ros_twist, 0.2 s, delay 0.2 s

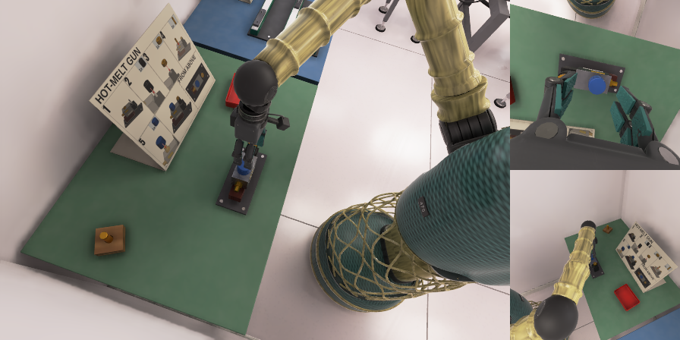R 744 -101 186, -4 6 -100, 39 92 4, 69. Camera 808 286 825, -11 -46 -88, -99 1 12

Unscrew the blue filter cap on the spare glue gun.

twist: {linear: {x: 0.003, y: 0.002, z: -0.003}, angular: {x: -0.03, y: -0.02, z: 0.01}}
gripper: {position: 0.069}
